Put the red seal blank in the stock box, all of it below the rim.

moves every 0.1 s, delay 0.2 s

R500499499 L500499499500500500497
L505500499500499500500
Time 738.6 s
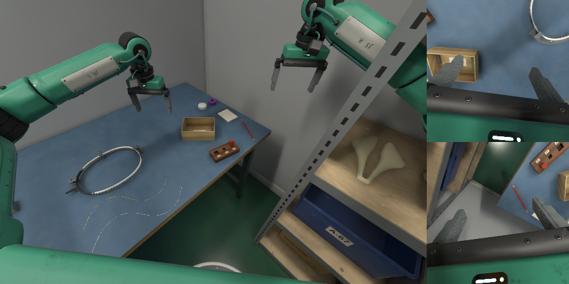C546 R565570376500600500400500510110e621548309 L444594380500600500400500509110e377558318

L511502498500498500490
L523506498500495500500
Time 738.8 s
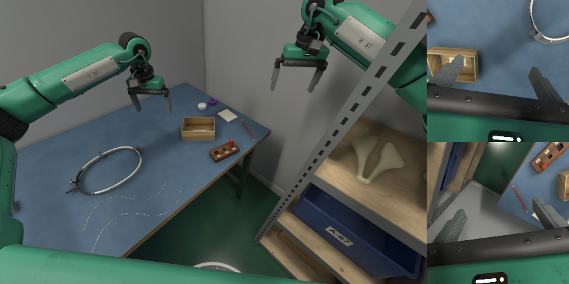C546 R565570376500600500400500510110e621548309 L444594381500600500400500509107e377558318

R501499498 L537510498500492500490
L547512498500490500500
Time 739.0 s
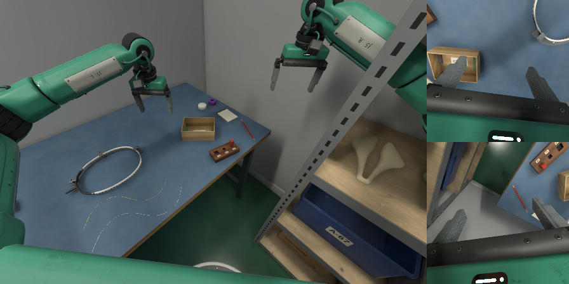C546 R565570376500600500400500510110e621548309 L447595380500600500400500507099e378558319

L552513498500489500490
R501500499 L554514498500489500500
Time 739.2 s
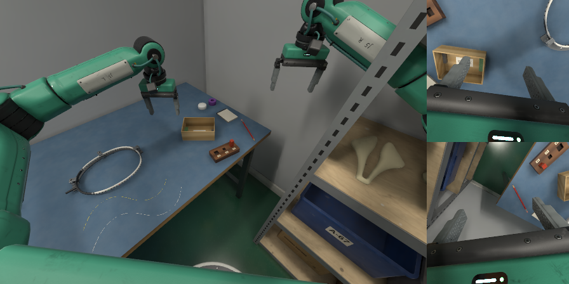C546 R565570376500600500400500510110e621548309 L459599380500600500400500498089e386560324

L555514498501488500490
L554514497501488500500
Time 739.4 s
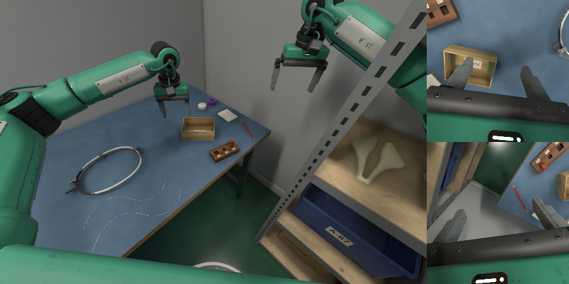C546 R565570376500600500400500510110e621548309 L470602380500600500401500490079e394561329

L553515497500488500490
L554515498500489500500
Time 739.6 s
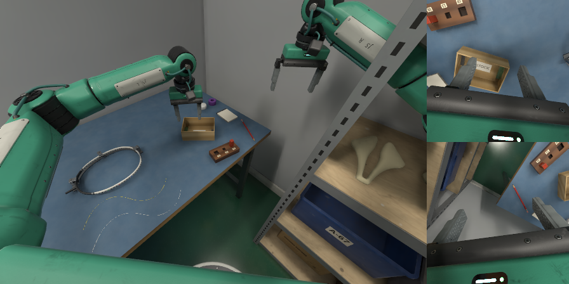C546 R565570376500600500400500510110e620548309 L479604380500600500402500483069e398562331

L554515498501489499491
L553518497501488499500
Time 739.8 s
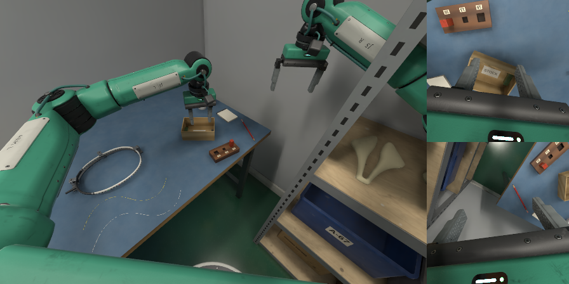C546 R565570376500600500400500510110e621548309 L491608380499600500403499474059e407564334

L551522497500488500494
L544527498500489500500
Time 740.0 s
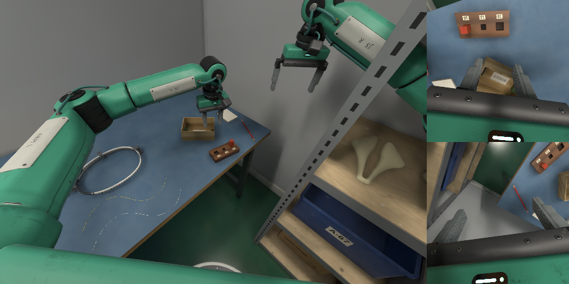C546 R565570376500600500400500510110e620548309 L502611379500600500406500466050e417565337

L535532499501490499500
L522531499501492499500
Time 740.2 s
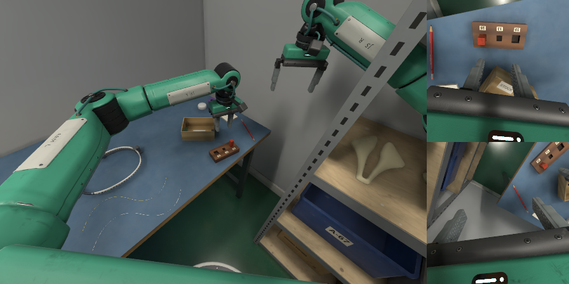C546 R565570376500600500400500510110e620548309 L513617379499600499409499458044e427567338

L509523499500495500500
L501512499
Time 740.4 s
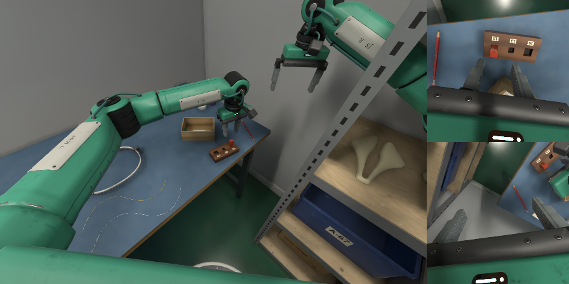C546 R565570376500600500400500510110e620548309 L520624379500600500413500451044e434571339

L499504499
L499500499
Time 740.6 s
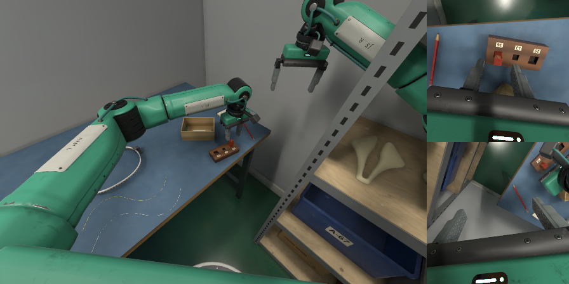C546 R565570376500600500400500510110e620548309 L521628379499600499414499449044e438573338

hold
hold
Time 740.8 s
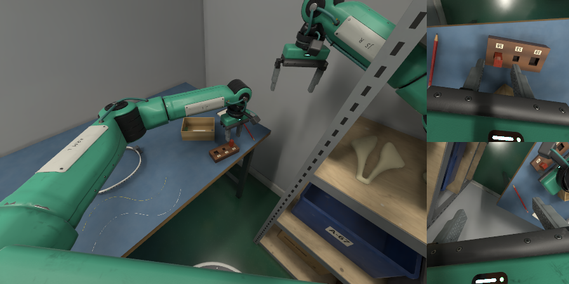C546 R565570376500600500400500510110e620548309 L521629379499600500414499449044e438574338

hold
hold
L498498498
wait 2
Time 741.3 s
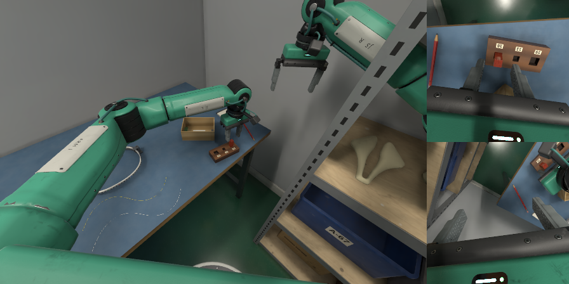C546 R565570376500600500400500510110e620548309 L521629379499600500414499449044e437574338

L499499499
L499504500
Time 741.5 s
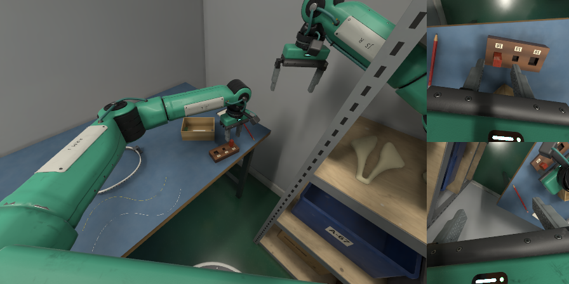C546 R565570376500600500400500510110e620548309 L521629379499600500414499449044e437574338

L499511500501499499500
L499517500
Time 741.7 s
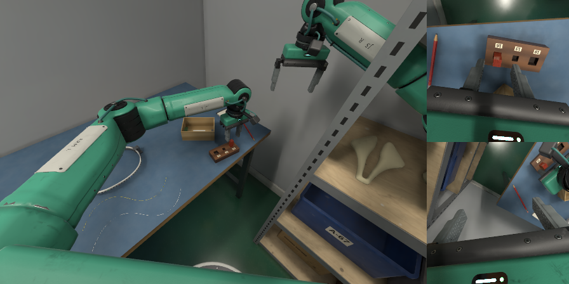C546 R565570376500600500400500510110e620548309 L521629379499600500414499449044e437574338

L499519500
L499517500
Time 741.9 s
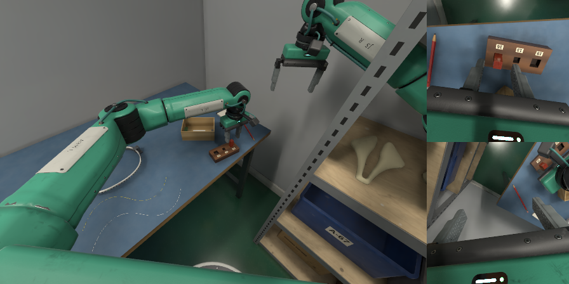C546 R565570376500600500400500510110e620548309 L521633379500600500414500448044e437576338

L499512500
L499506499
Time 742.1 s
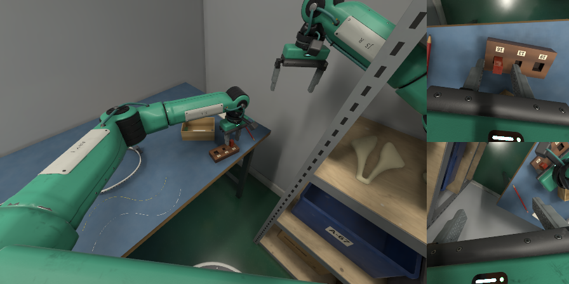C546 R565570376500600500400500510110e620548309 L521636379500600500414500448044e437577338

hold
hold
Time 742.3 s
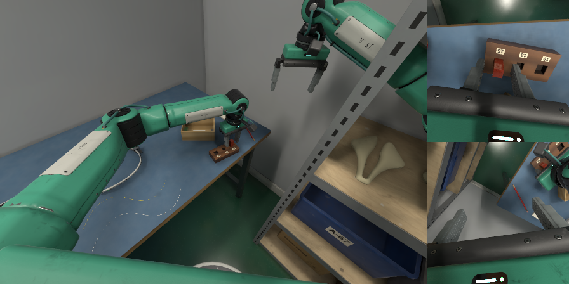C546 R565570376500600500400500510110e620548309 L521639380500600500414500448044e437579337

L500499499500500500460
L500499499500500500460
L499499499500500500460
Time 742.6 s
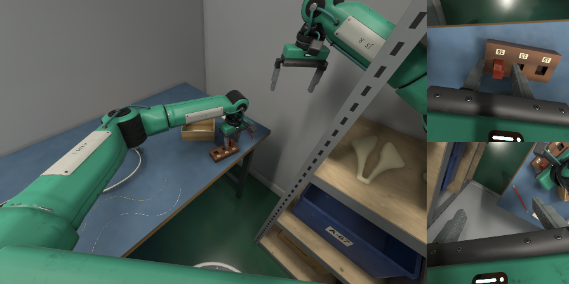C546 R565570376500600500400500510110e620548309 L521639380500600500414500448044e438579337

hold
L499499499
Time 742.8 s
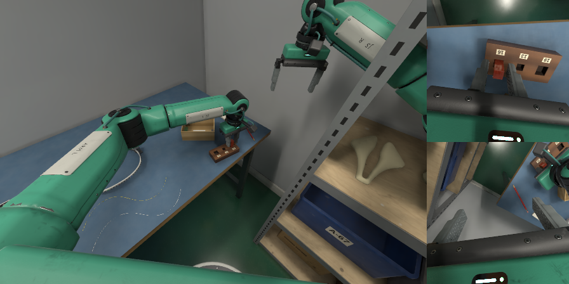C546 R565570376500600500400500510110e620548309 L521639380500600500414500448019e438579337

hold
hold
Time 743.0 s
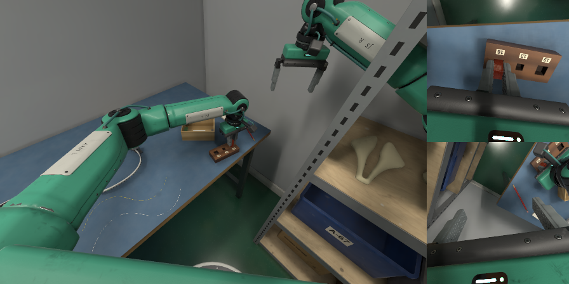C546 R565570376500600500400500510110e620548309 L521639380500600500414500448014e438579337

L499493499
L499487499
L499480499
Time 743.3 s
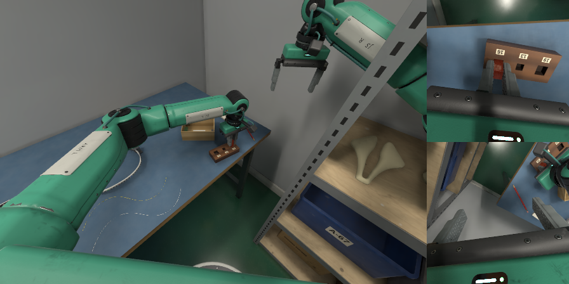C546 R565570376500600500400500510110e620548309 L521639380500600500414500448014e438579337

L499474499
L498464500
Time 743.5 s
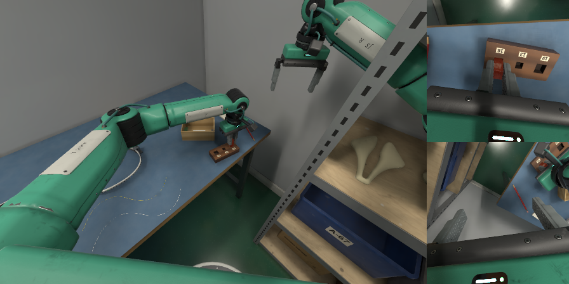C546 R565570376500600500400500510110e620548309 L521637380500600500414500448014e437578337

L494460503
L481467513
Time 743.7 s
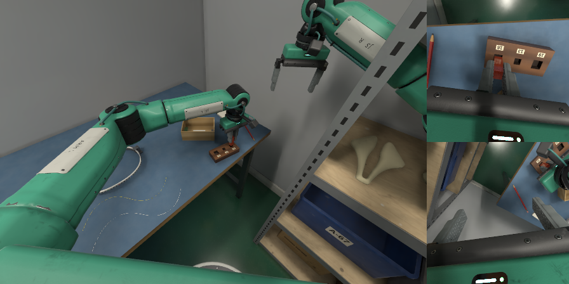C546 R565570376500600500400500510110e620548309 L521630380500600501414500448014e437573338

L467480522
L458493529
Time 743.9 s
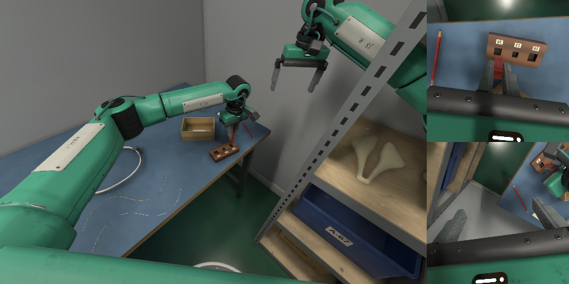C546 R565570376500600500400500510110e620548309 L520623380500600501414500448014e436571339

L455499531
L455501532
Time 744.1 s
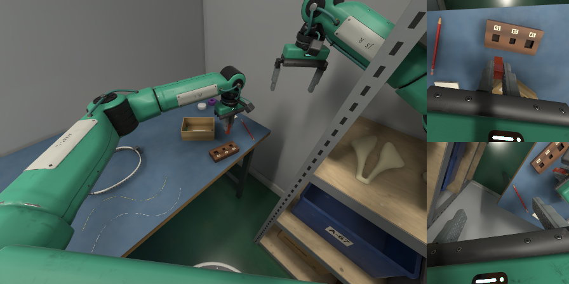C546 R565570376500600500400500510110e620548309 L512618387500600500414500448014e430568339

L455501531
L458501529
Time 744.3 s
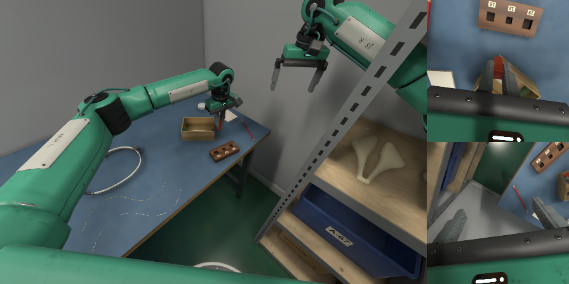C546 R565570376500600500400500510110e620548309 L502619393500600500414500448014e425568338

L462501526
L472500519
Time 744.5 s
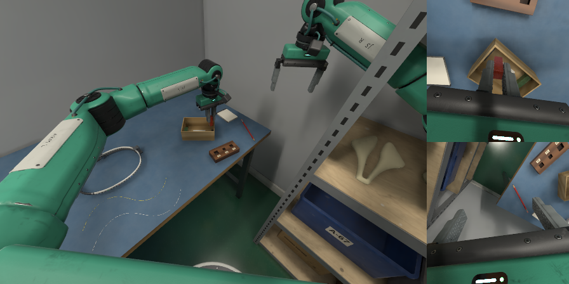C546 R565570376500600500400500510110e620548309 L495619399500600500414500448014e424567338

L483500511
L492499505
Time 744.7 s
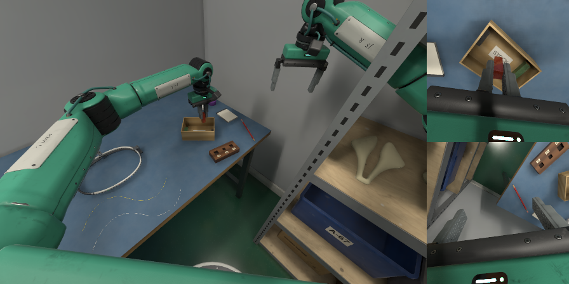C546 R565570376500600500400500510110e621548309 L485620406500600500414500448014e420567337

hold
hold
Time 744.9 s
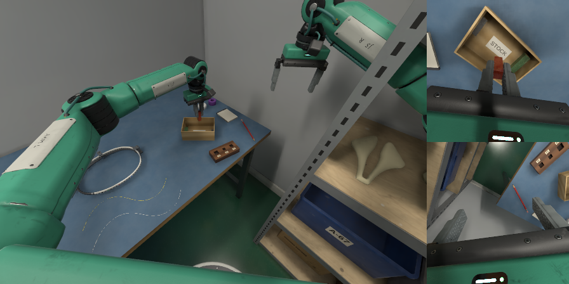C546 R565570376500600500400500510110e621548309 L483620407500600500414500448014e420567337

hold
hold
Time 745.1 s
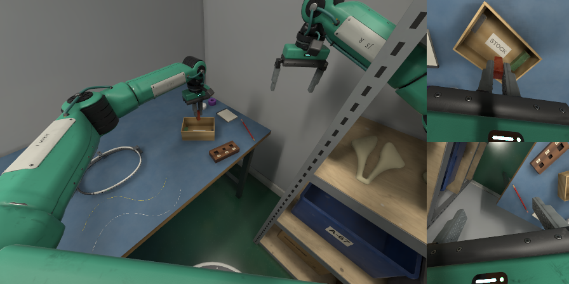C546 R565570376500600500400500510110e620548309 L482620408500600500414500448014e420567337

hold
hold
L501499498
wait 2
L499499499
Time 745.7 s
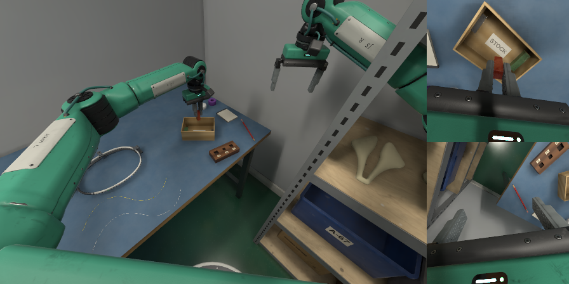C546 R565570376500600500400500510110e620548309 L482620408500600500414500448014e420567337

L499500499
L499504499
L499510499
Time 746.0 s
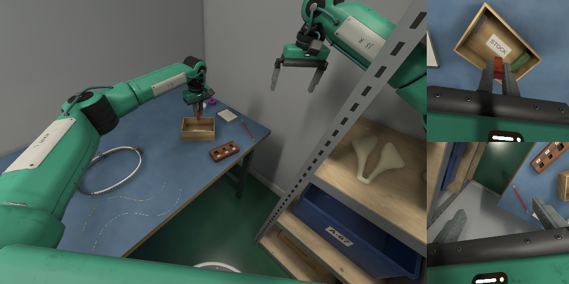C546 R565570376500600500400500510110e620548309 L483620408500600500414500448014e420567337

L499520499
L500529499
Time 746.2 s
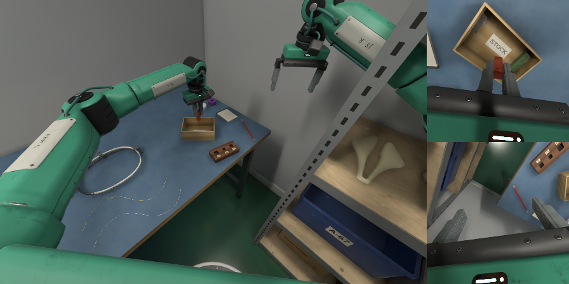C546 R565570376500600500400500510110e620548309 L482621408500600500414500448014e420568337

L500533499
L500531499
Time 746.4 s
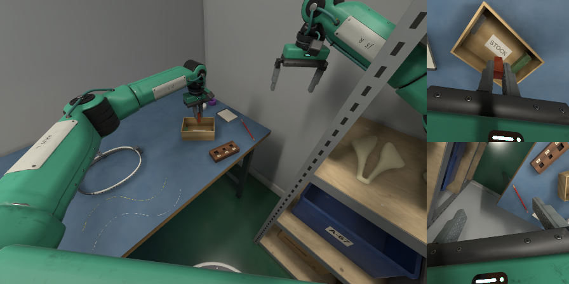C546 R565570376500600500400500510110e620548309 L482626408500600500414500448014e421571337

L499524498
L499516499
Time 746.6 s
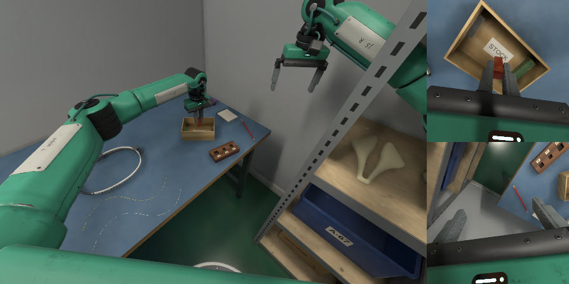C546 R565570376500600500400500510110e621548309 L482632408500600500414500448014e421573337

L499510499
L500506499
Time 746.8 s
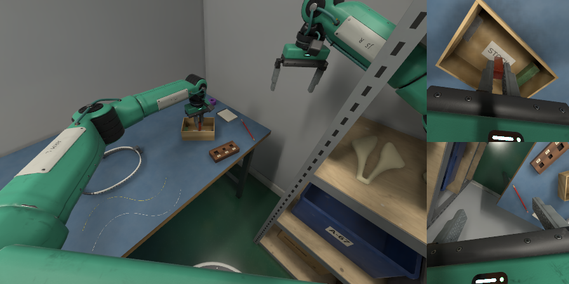C546 R565570376500600500400500510110e620548309 L482638408500600500414500448014e422575336

hold
L500501499
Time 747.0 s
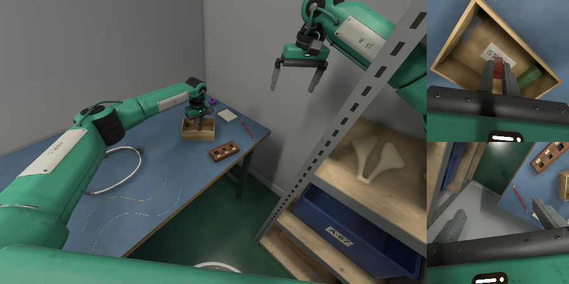C546 R565570376500600500400500510110e621548309 L482640408500600500414500448014e422577336

R499499499
hold
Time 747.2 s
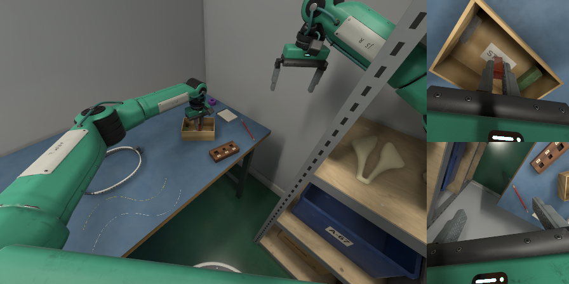C546 R565570376500600500400500510110e621548309 L482641408500600500414500448014e422577336

L500501499500500500520
hold
hold
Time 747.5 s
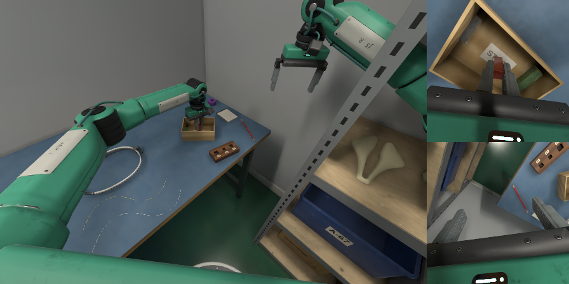C546 R565570376500600500400500510110e620548309 L482641408500600500414500448017e422577336

hold
L499497498
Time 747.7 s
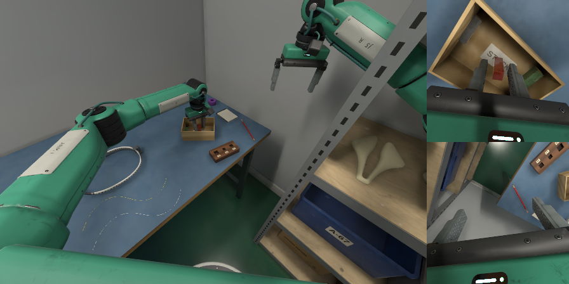C546 R565570376500600500400500510110e620548309 L482641408500600500414500448034e423577336

L499493498
L500487499
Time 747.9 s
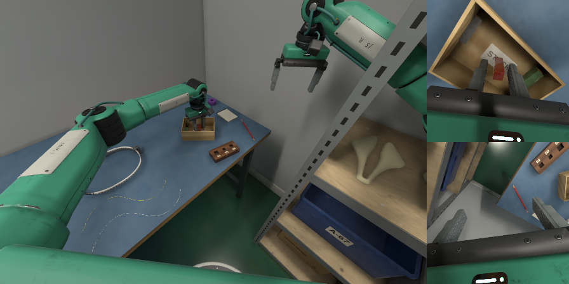C546 R565570376500600500400500510110e620548309 L482641408500600500414500448034e422577336

L500475499
L500465499500500500520
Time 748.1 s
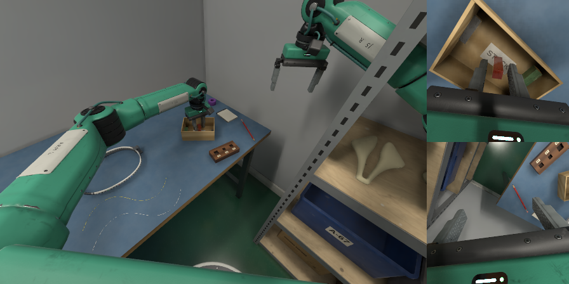C546 R565570376500600500400500510110e620548309 L482639408500600500414500448034e422576336

L499459499
L500456499500500500540
